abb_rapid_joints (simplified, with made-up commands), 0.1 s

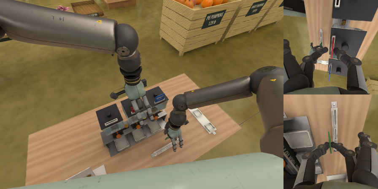R joints 77 42 -121 118 -60 -23 -39, 332 -211 131, -7 -2 -100, -94 -34 7, 0, tips 0 -11 144, 23 78 145, 0 5 146, -23 78 145. L joints 112 11 -107 108 -67 25 29, 408 -22 402, -15 -5 -99, 93 34 -16, 14, tips 0 16 145, 23 -102 129, 0 -15 146, -23 -102 129. Torso joints 887. Base. Camera 129 -11 865, 59 -7 -80, -12 -99 0
T_ROB_R: MoveAbsJ [76.7,42.3,-120.5,117.5,-60.4,-23.0,-38.6], v10, fine, tool0;
T_ROB_R: g_MoveTo 0.0;
T_ROB_R: Set_thumb [0.0,-10.6,143.8];
T_ROB_R: Set_index [23.0,78.0,145.3];
T_ROB_R: Set_middle [0.0,5.3,145.7];
T_ROB_R: Set_ring [-23.0,78.3,145.2];
T_ROB_L: MoveAbsJ [112.4,10.6,-107.0,108.3,-66.6,25.0,28.6], v10, fine, tool0;
T_ROB_L: g_MoveTo 13.6;
T_ROB_L: Set_thumb [0.0,16.4,144.7];
T_ROB_L: Set_index [23.0,-102.2,129.0];
T_ROB_L: Set_middle [0.0,-14.9,146.4];
T_ROB_L: Set_ring [-23.0,-102.1,129.4];
Set_torso [886.9];
Set_base [0.0,0.0,0.0];

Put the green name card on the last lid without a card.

T_ROB_R: g_MoveTo 0.5;
T_ROB_R: Set_thumb [0.0,-0.9,139.4];
T_ROB_R: Set_index [23.0,78.5,145.0];
T_ROB_R: Set_middle [0.0,-11.3,136.8];
T_ROB_R: Set_ring [-23.0,78.7,144.5];
T_ROB_L: MoveAbsJ [112.3,10.5,-107.0,108.4,-66.5,24.9,28.8], v10, fine, tool0;
T_ROB_L: g_MoveTo 14.3;
T_ROB_L: Set_thumb [0.0,17.0,144.7];
T_ROB_L: Set_index [23.0,-102.3,128.9];
T_ROB_L: Set_middle [0.0,-15.0,146.4];
T_ROB_L: Set_ring [-23.0,-102.1,129.2];
Set_base [0.1,0.0,0.0];
